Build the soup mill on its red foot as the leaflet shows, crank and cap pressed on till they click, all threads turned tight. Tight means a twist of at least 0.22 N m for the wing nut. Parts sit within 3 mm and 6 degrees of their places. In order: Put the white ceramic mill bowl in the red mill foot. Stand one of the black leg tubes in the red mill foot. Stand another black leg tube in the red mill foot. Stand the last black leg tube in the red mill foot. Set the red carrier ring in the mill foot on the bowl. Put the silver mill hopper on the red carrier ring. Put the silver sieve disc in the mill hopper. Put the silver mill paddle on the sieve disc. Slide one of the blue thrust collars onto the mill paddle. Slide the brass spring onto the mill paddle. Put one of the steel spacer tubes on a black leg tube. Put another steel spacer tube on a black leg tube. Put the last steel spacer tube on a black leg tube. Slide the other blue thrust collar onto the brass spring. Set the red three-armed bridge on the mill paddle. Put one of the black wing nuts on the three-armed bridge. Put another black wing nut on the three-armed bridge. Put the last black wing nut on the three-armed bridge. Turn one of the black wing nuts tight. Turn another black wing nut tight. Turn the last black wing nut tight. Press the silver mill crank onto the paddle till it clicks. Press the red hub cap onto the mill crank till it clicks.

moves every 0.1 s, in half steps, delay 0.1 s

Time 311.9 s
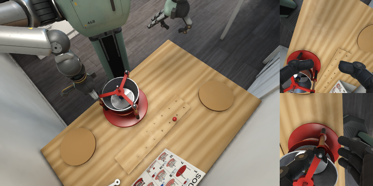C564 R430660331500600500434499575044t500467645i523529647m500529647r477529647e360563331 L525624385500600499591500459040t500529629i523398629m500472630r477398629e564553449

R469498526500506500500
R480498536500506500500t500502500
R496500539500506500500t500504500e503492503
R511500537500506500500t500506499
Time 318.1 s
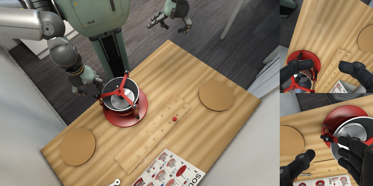C564 R435645329500600500581500559041t500470645i523529646m500529647r477529646e363553336 L525624385500600499591500459040t500529629i523398629m500472630r477398629e564552449

B524495500
B536493500
B542492500
B542491500
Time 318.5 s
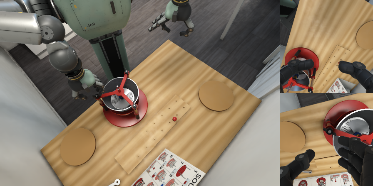C564 R437644322500600499581501559042t500470644i523529646m500529647r477529646e365553327 L526623377500600498591499459040t500529629i523398629m500472630r477398629e566552440

B536492500
B524495500
B509499500
hold
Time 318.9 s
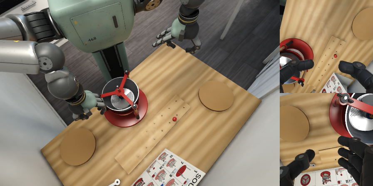C564 R440646303500600500581500559042t500470644i523529646m500529647r477529646e367553312 L530624358500600500591500459040t500529629i523398629m500472630r477398629e569553424

hold
hold
hold
hold
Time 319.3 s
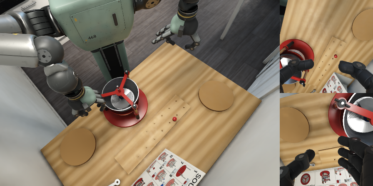C564 R440644306500600499580501559042t500470644i523529646m500529647r477529646e367553312 L529623362500600498591499459040t500529629i523398629m500472630r477398629e569553425

hold
hold
hold
hold
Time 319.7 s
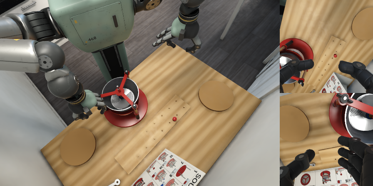C564 R440645304500600500581500559042t500470644i523529646m500529647r477529646e368553312 L529624360500600499591500459040t500529629i523398629m500472630r477398629e569553424

Rr500501500
Rt500493503i500510502m500506502r500510502
Rt500479505i500531502m500521504r500531502
Rt500464503i500550496m500535502r500550496
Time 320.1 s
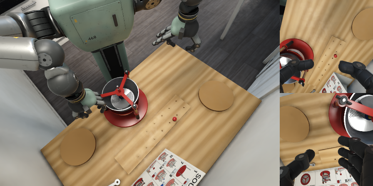C564 R440645305500600500581501559044t500468645i523531647m500530647r477531647e368553312 L529624360500600499591500459040t500529629i523398629m500472630r477398629e569552424

Rt500465499i500558484m500537498r500558484
Rt500472496i500538486m500526496r500538486
Ri500520489r500520489
Ri500512491r500512491
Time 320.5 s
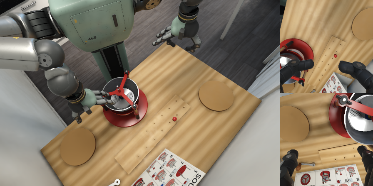C564 R440645305500600500581501559124t500430647i523593637m500571648r477593637e368553312 L529624361500600499591500459040t500529629i523398629m500472630r477398629e569553424

Rt500496498
R498502499500498500500t500500499m500499500
R500512487500492500500t500504499m500495500
R502522475500484500500t500507500m500492500
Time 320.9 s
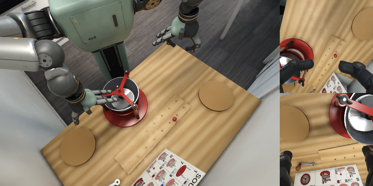C564 R440645304500600500580501560126t500426645i523602630m500573647r477602630e368554311 L529624360500600499591500459040t500529629i523398629m500472630r477398629e569552424

R504528468500480500500t500509499m500490499
R505528466500480500500t500510499m500490499
R504530468498480499500t500509499m500490499
R502530467498480499500t500507500m500490500
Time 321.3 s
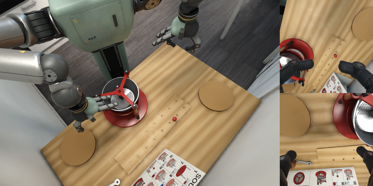C564 R441651298499600500572500570108t500436645i523602629m500562647r477602629e370556309 L529624360500600499591500459040t500529629i523398629m500472630r477398629e569552424

R502528467500480500500t500506500m500489500
R503528465501480498500t500506500m500489500
R504530468499480497500t500507500m500488496
R504530468498480499500t500508500m500488492e520510490
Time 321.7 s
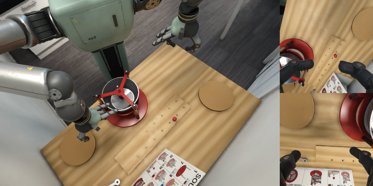C564 R442658289500600500558500581085t500444645i523603629m500547646r477602629e374561305 L529624360500600499591500459040t500529629i523398629m500472630r477398629e569553424

R502528467498480499500t500509500m500489488e524508491
R505526466500478500500t500509498m500490488e520514490
R504528468500478500500t500509494m500490492e516526484
R502530467500480500500t500509491m500490496e513536479
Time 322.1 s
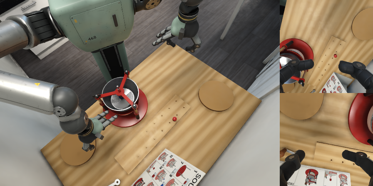C564 R443664282500600500547500589064t500452645i523603629m500533635r477602629e377563304 L529624360500600499591500459040t500529629i523398629m500472630r477398629e569553424

R503528465498480499500t500509489m500491499
R503530465498480499500t500509488
R504528468498480499500t500510492e517528486
R504528468500480500500t500508496e516536484
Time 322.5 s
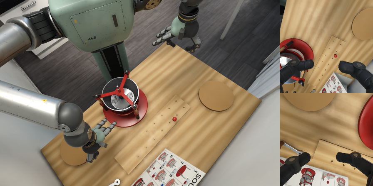C564 R445672274500600500530500595038t500466631i523603629m500522631r477602629e381570299 L529624360500600499591500459040t500529629i523398629m500472630r477398629e569553424

R504528468500480500500t500507499e517530486
R504530468498480499500t500506500e525524489
R505530466498480499500t500504500m500499499e521530488
R503528465500480500500t500505499i500499501m500495498r500499501e519536487
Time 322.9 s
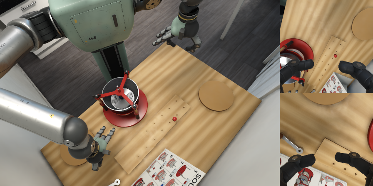C564 R446678267500600500517500599030t500473629i523603629m500522631r477602629e384575297 L529624360500600499591500459040t500529629i523398629m500472630r477398629e569552424

R502528467500480500500t500502500i500500499m500499500r500500499
R504528468498480499500i500499500m500498499r500499500
R505528466498480499500t500501501i500501499m500502501r500501499e523530493
R504528468500480500500t500501500e524540491
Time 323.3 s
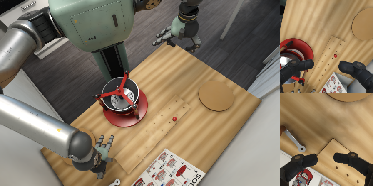C564 R447685258500600500500500600025t500477629i523599632m500519630r477599632e390583295 L529624360500600499591500459040t500529629i523398629m500472630r477398629e569553424

R502528467500480500500i500503498r500503498
R503528465498478499500i500504497r500504497
R505528466498478499500i500502498r500502498
R504528468500480500500e535538496
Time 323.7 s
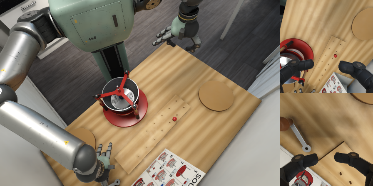C564 R448691252500600500486500599026t500477629i523602630m500521631r477601630e394587294 L529624360500600499591500459040t500529629i523398629m500472630r477398629e569553424

R504528468500480500500i500501499r500501499e537544497
R503530465498480499500e536542499
R503530465498480499500e541544503
R504528468500480500500e547546502
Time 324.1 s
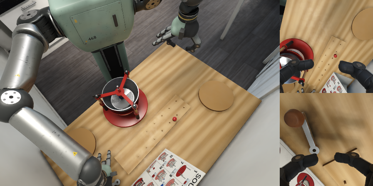C564 R450699243500600500469500595026t500477629i523601631m500521631r477601631e403598293 L530624360500600499591500459040t500529629i523398629m500472630r477398629e569553424

R503526470500482500500e551546506
R502522475498484499500e544540508
R500512487498490499500
hold
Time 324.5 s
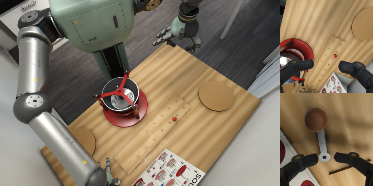C564 R451704237500600501457499590026t500477629i523601630m500521631r477601631e410604295 L530624360500600499591500459040t500529629i523398629m500472630r477398629e569553424

hold
hold
R497498501
hold
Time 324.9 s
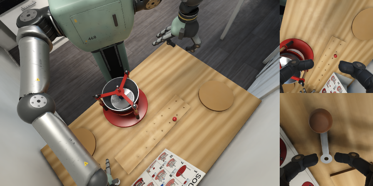C564 R451705236500600500456500590026t500477629i523601630m500521631r477601631e411605295 L529624360500600499591500459040t500529629i523398629m500472630r477398629e569552424

R499504504
R501514504500498500500
R501522504
R501526504
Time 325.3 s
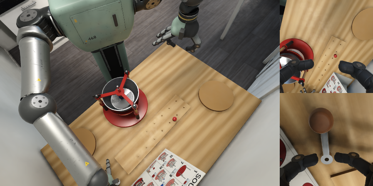C564 R451706236500600500456500590026t500477629i523601630m500521631r477601631e412606295 L530624360500600499591500459040t500529629i523398629m500472630r477398629e569552424

R499524502
R497524503
R497518503
hold
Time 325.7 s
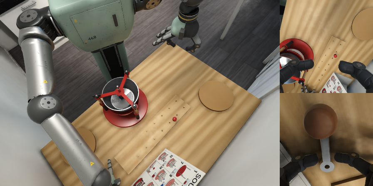C564 R451713236500600501455499590026t500477629i523601630m500521631r477601631e415611296 L530624360500600499591500459040t500529629i523398629m500472630r477398629e569552424

hold
Rt500502500i500501499m500498500
Rt500505500m500495500
hold
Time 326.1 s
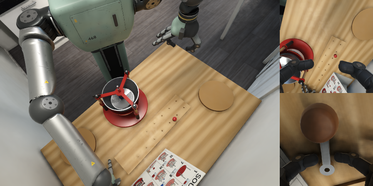C564 R451713236500600501455499590024t500478629i523601631m500520631r477601631e415611296 L530624360500600499591500459040t500529629i523398629m500472630r477398629e569552424

Rt500504500i500502498m500495500
Rt500503500m500495500
Rt500503500m500495500
Rt500503500m500495500
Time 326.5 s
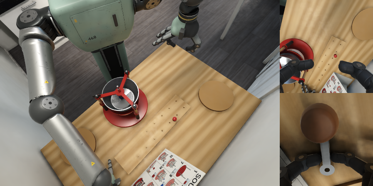C564 R451713236500600501455499590014t500482629i523600631m500514631r477601631e415611296 L530624360500600499591500459040t500529629i523398629m500472630r477398629e569552424

Rt500501500m500499500
Rt500507495i500501499m500487492r500499500
Rt500515489i500498502m500476481r500497502
R497496503t500520484i500495504m500469472r500494504
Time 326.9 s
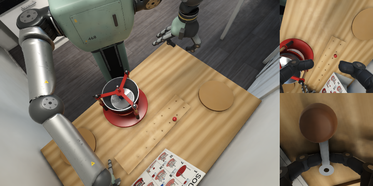C564 R451713236500600501455499590009t500484628i523600632m500511630r477599632e415611296 L530624360500600499591500459040t500529629i523398629m500472630r477398629e569552424

R497484503t500519486i500493505m500470474r500494505
R497470501t500521486i500493505m500468474r500494504
R497464503i500493505m500468473r500497502
R499466504i500493504r500498501
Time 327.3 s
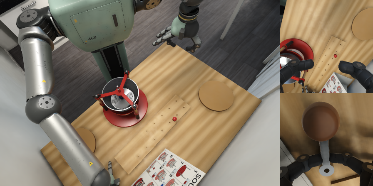C564 R451709236500600501455499590008t500485628i523592637m500511631r477591639e414609296 L530624360500600499591500459040t500529629i523398629m500472630r477398629e569552424

R497478503i500493504r500495503
R497490503i500494503r500494503
Ri500494503m500468471r500494503
Ri500494503r500495503
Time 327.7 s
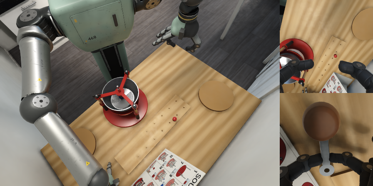C564 R451705236500600500455499590008t500485628i523584642m500511631r477585642e412606295 L530624360500600499591500459040t500529629i523398629m500472630r477398629e569552424

Ri500494503r500494503
hold
hold
R496498505
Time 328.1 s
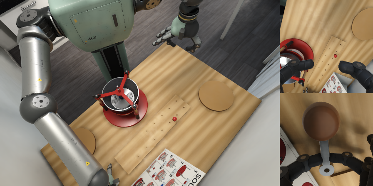C564 R451706236500600500455499590008t500485628i523578645m500511631r477579645e412606295 L530624360500600499591500459040t500529629i523398629m500472630r477398629e569552424

hold
hold
hold
R498484525500498500500
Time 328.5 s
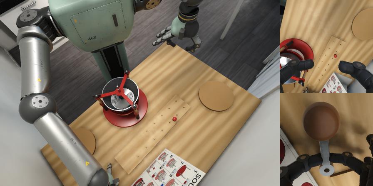C564 R451706236500600501455499590008t500485628i523578645m500511631r477579645e412606295 L530624360500600499591500459040t500529629i523398629m500472630r477398629e569552424

R499466548500496500500
R500450567500494500500
R502444580502494501500
R504440585501494503500
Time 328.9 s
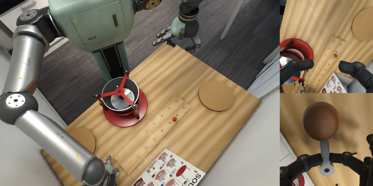C564 R452696249500600500452500588008t500485628i523578645m500511631r477579645e398595293 L529624360500600499591500459040t500529629i523398629m500472630r477398629e569552424

R506440586501492503500
R506440586502492501500e468454507
R504438585502492501500e480446510
R504438587503492503500e485442514
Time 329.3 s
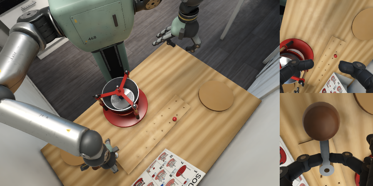C564 R453683268499600500447499585008t500485628i523578645m500511631r477579645e390585294 L530624360500600499591500459040t500529629i523398629m500472630r477398629e569553424

R504438587503492503500e491446514
R504440587504494501500e496440520
R506440588502492501500e498442520
R506442588501492503500e500454519
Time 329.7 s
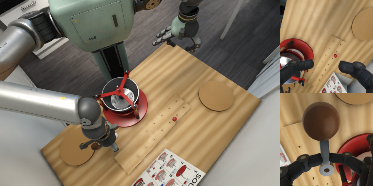C564 R454672284498600501443498582008t500485628i523578645m500511631r477579645e388575297 L529624360500600499591500459040t500529629i523398629m500472630r477398629e569552424

R506444588501492503500e505446525
R506448588504492501500e509446526
R505446592504492501500
R505448592501492503500
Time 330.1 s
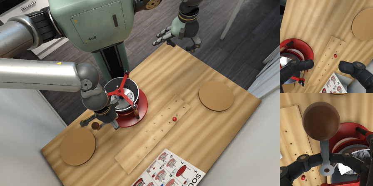C564 R455660303496600501438497578008t500485628i523578645m500511631r477579645e388563302 L530624360500600499591500459040t500529629i523398629m500472630r477398629e569552424

R505452590501492503500
R507458590502492501500
R506464588502492501500
R502476574501494503500e520478517
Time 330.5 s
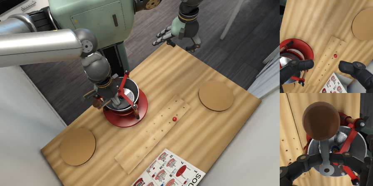C564 R457649325495600501433496574008t500485628i523578645m500511631r477579645e391555307 L530624360500600499591500459040t500529629i523398629m500472630r477398629e569552424

R502488553501496503500e520486510
R501496530e511496504
Re503500499
hold
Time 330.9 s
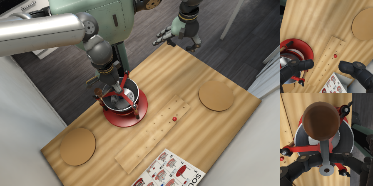C564 R458648333494600501431495573008t500485628i523578645m500511631r477579645e394553309 L530624360500600499591500459040t500529629i523398629m500472630r477398629e569553424

hold
hold
hold
hold
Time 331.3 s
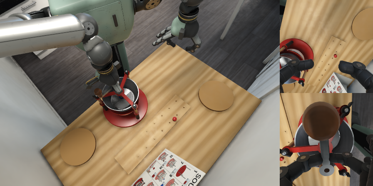C564 R457648332494600502432495573008t500485628i523578645m500511631r477579645e393553309 L530624360500600499591500459040t500529629i523398629m500472630r477398629e569552424

hold
R498500499
hold
R497498501
hold
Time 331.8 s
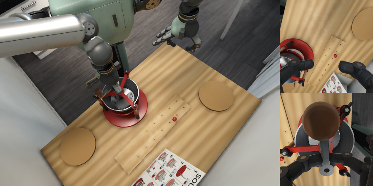C564 R458648332494600502432495573008t500485628i523578645m500511631r477579645e394553309 L530624360500600499591500459040t500529629i523398629m500472630r477398629e569553424

R497500503
R497506503
R497510501501498498500
R497510501
R496510501
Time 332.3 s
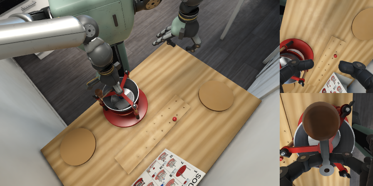C564 R458649332495600502431495572008t500485628i523578645m500511631r477579645e394554308 L530624360500600499591500459040t500529629i523398629m500472630r477398629e569553424

R496510501
R497510501
R497510503
R497510503t500520486m500468470r500499500
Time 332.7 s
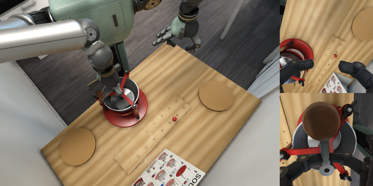C564 R458652332495600502431495572008t500485628i523578645m500511631r477579645e394556307 L530624360500600499591500459040t500529629i523398629m500472630r477398629e569552424

R497510501
R497510501
R497510501
R497510501
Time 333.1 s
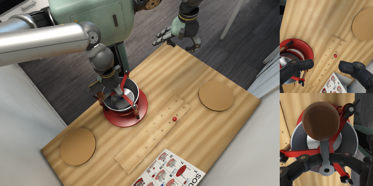C564 R458655332495600502431495572008t500485628i523578645m500511631r477578645e395557306 L530624360500600499591500459040t500529629i523398629m500472630r477398629e569552424

R497510501
R497510501
R497510501
R497510501
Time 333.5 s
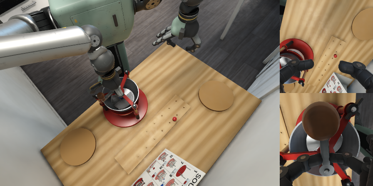C564 R458657332495600502431495572008t500485628i523578645m500511631r477578645e396558305 L530624360500600499591500459040t500529629i523398629m500472630r477398629e569552424

R497506501
R497498501
hold
hold
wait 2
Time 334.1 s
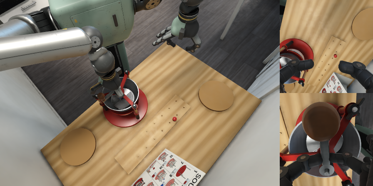C564 R458658332495600502431495572008t500485628i523578645m500511631r477578645e396559305 L530624360500600499591500459040t500529629i523398629m500472630r477398629e569553424

hold
R497506501
R497512501
R497516503
R497520503
R497520503t500520486m500468473
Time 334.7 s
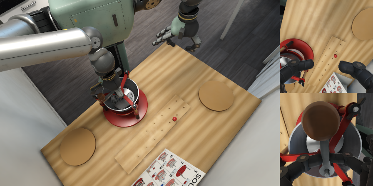C564 R458658332495600502431496572009t500485627i523578645m500511630r477578645e397559305 L529624361500600499591499459040t500529629i523398629m500472630r477398629e569552424

R497518503
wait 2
R497510503
R497502503
R497496503
R497490501
